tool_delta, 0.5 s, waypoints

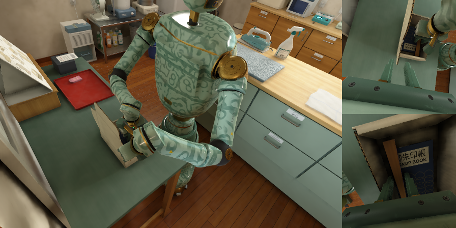R -97 753 561, -1 100 1, -74 0 -67, 28. L -74 587 381, -32 87 37, 75 -1 66, 26. Base. Camera 785, 9 71 70, 99 -12 0

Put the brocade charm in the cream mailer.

R495499445 L500500500 B500500500
